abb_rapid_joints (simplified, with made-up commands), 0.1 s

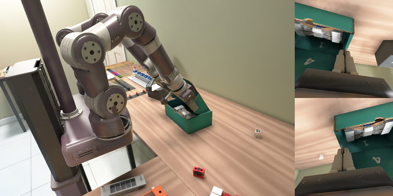R joints -18 -11 71 89 -85 9 103, 451 -102 1011, 50 -1 -86, 4 100 2, 7. L joints -18 -14 77 84 -65 9 82, 455 99 1011, 50 0 -87, -2 100 -2, 7. Torso joints 795. Base. Camera -13 -738 1461, 32 84 -44, 90 -42 -13
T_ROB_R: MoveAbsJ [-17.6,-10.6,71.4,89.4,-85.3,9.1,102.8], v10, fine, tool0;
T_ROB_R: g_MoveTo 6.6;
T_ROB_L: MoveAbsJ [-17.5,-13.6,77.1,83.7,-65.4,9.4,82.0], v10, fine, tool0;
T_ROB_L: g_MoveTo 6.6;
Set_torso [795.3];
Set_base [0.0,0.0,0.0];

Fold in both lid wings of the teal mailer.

T_ROB_R: MoveAbsJ [-17.6,-10.4,71.0,89.5,-85.1,9.2,102.7], v20, fine, tool0;
T_ROB_R: g_MoveTo 0.2;
T_ROB_L: MoveAbsJ [-17.6,-13.5,76.8,83.8,-65.3,9.5,82.0], v20, fine, tool0;
T_ROB_L: g_MoveTo 46.6;
